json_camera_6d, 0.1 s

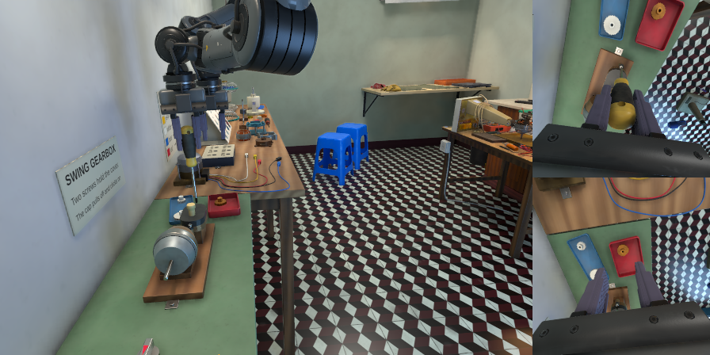R -149 -122 923, 4 94 35, 99 -8 8, 40. L -178 -78 741, 5 94 34, 96 -13 23, 30. Base. Camera 409, -4 -94 -35
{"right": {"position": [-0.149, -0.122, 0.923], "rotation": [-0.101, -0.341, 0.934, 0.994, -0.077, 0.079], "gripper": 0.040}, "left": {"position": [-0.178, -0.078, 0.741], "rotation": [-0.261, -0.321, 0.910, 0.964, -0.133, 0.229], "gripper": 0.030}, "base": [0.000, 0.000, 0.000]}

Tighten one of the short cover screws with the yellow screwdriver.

{"right": {"position": [-0.149, -0.122, 0.923], "rotation": [-0.101, -0.341, 0.935, 0.994, -0.077, 0.079], "gripper": 0.040}, "left": {"position": [-0.178, -0.078, 0.741], "rotation": [-0.651, -0.233, 0.723, 0.758, -0.261, 0.598], "gripper": 0.000}, "base": [0.000, 0.000, 0.000]}
